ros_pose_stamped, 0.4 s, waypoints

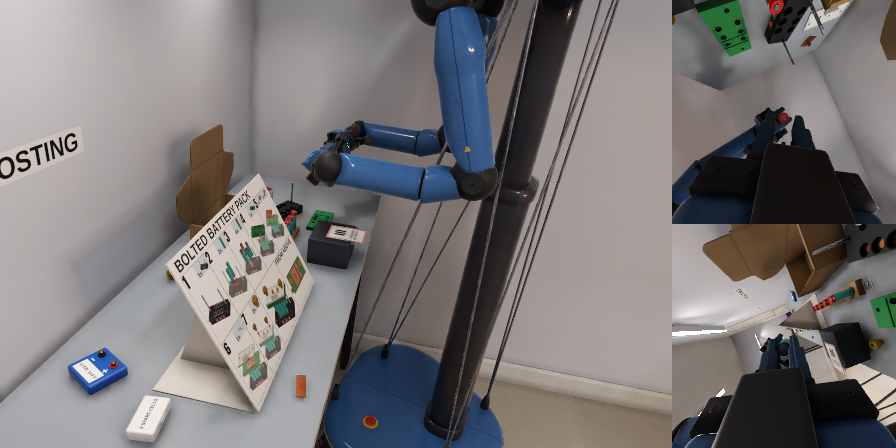R 417 -35 205, 12 98 -16, -18 -14 -97, 17. L 379 67 206, 53 -77 -37, 77 25 58, 26. Base. Camera -169 1193 652, 35 -83 -44, -90 -43 10
right_pose: {position: {x: 0.4166, y: -0.0354, z: 0.2053}, orientation: {x: -0.755, y: 0.108, z: 0.012, w: 0.646}}
right_gripper: {position: 0.0170}
left_pose: {position: {x: 0.3788, y: 0.0670, z: 0.2058}, orientation: {x: 0.605, y: 0.563, z: -0.084, w: 0.557}}
left_gripper: {position: 0.0262}
base: {forward: 0.0000, left: 0.0000, turn_left: 0.000}

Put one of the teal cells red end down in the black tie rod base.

right_pose: {position: {x: 0.4439, y: -0.0269, z: 0.1867}, orientation: {x: -0.828, y: 0.052, z: -0.153, w: 0.537}}
right_gripper: {position: 0.0123}
left_pose: {position: {x: 0.3792, y: 0.1034, z: 0.1865}, orientation: {x: 0.707, y: 0.510, z: 0.104, w: 0.478}}
